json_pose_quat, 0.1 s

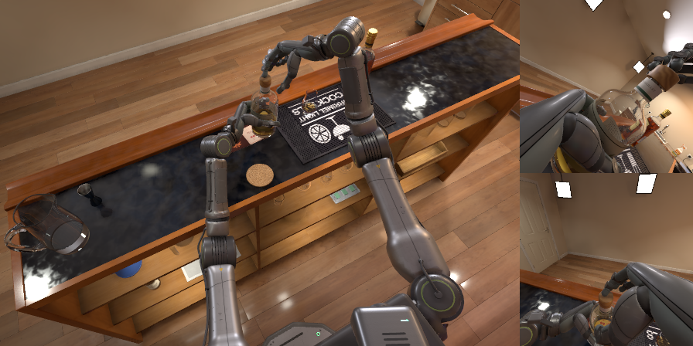R 788 -198 338, 3 54 -84, 100 0 4, 71, tips 13 18 147, 27 88 148, 5 125 149, -15 125 145, -33 123 123. L 817 -210 173, -17 -96 -20, -98 17 1, 87, tips 11 -3 149, 23 -117 150, 4 -98 150, -15 -105 145, -34 -112 128. Camera 147 171 967, 49 -24 -84, -46 -89 -1
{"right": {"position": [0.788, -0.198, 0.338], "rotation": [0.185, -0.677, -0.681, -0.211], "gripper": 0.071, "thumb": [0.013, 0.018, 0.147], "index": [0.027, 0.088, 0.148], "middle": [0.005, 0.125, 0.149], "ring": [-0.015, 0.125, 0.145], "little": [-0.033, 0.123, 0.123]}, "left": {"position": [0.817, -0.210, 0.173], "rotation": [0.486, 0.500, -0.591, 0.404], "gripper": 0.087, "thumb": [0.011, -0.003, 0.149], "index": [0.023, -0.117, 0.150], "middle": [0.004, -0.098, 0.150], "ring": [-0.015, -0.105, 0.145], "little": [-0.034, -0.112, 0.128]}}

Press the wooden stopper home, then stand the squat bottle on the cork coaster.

{"right": {"position": [0.789, -0.198, 0.317], "rotation": [0.193, -0.679, -0.680, -0.200], "thumb": [0.013, 0.017, 0.148], "index": [0.022, 0.088, 0.150], "middle": [0.005, 0.124, 0.149], "ring": [-0.015, 0.126, 0.145], "little": [-0.033, 0.122, 0.123]}, "left": {"position": [0.816, -0.211, 0.183], "rotation": [0.480, 0.501, -0.597, 0.402], "gripper": 0.072, "thumb": [0.019, -0.037, 0.151], "index": [0.025, -0.099, 0.154], "middle": [0.005, -0.089, 0.148], "ring": [-0.015, -0.107, 0.145], "little": [-0.033, -0.110, 0.129]}}
